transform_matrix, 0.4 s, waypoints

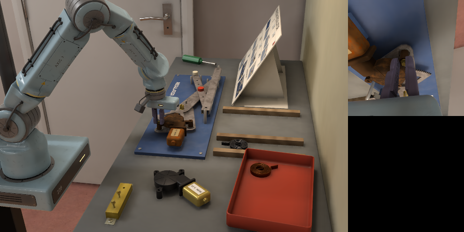R 428 245 52, 0 0 -100, -99 14 0, 12. Base. Camera 768 -1007 727, -19 87 -46, 98 20 -4
matrix: -0.137 -0.991 0.004 0.428 -0.991 0.137 0.003 0.245 -0.004 -0.004 -1.000 0.052; gripper: 0.012
base: 0.000 0.000 0.000

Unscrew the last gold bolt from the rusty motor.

matrix: -0.588 -0.809 0.005 0.426 -0.809 0.588 0.002 0.249 -0.004 -0.003 -1.000 0.052; gripper: 0.023
